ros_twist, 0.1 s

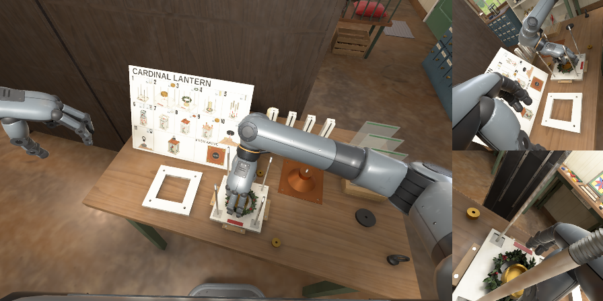R 400 -43 908, 0 0 -100, -91 41 0, 96, tips 17 -10 123, 29 104 124, 6 104 125, -13 41 66. L 385 331 1168, 0 -1 -100, -50 86 -1, 64, tips 17 -6 124, 27 -87 125, 6 -87 125, -13 -40 67. Base. Head 1 53. Camera 125 1 1496, 60 1 -80, 2 -100 0

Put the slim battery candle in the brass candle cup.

right_twist: {linear: {x: 0.011, y: -0.005, z: 0.185}, angular: {x: 0.00, y: 0.00, z: -0.08}}
right_gripper: {position: 0.072}
right_thumb: {thumb_x: 0.000, thumb_y: 0.032, thumb_z: -0.003}
right_index: {index_x: -0.001, index_y: -0.037, index_z: -0.003}
right_middle: {middle_x: 0.000, middle_y: -0.035, middle_z: 0.000}
right_ring: {ring_x: 0.000, ring_y: 0.000, ring_z: 0.000}
left_twist: {linear: {x: 0.000, y: 0.000, z: 0.000}, angular: {x: 0.00, y: 0.00, z: 0.00}}
left_gripper: {position: 0.064}
left_thumb: {thumb_x: 0.000, thumb_y: 0.000, thumb_z: 0.000}
left_index: {index_x: 0.000, index_y: 0.000, index_z: 0.000}
left_middle: {middle_x: 0.000, middle_y: 0.000, middle_z: 0.000}
left_ring: {ring_x: 0.000, ring_y: 0.000, ring_z: 0.000}
cmd_vel: {linear: {x: 0.000, y: 0.000}, angular: {z: 0.00}}
head: {pan: 0.00, tilt: 0.00}
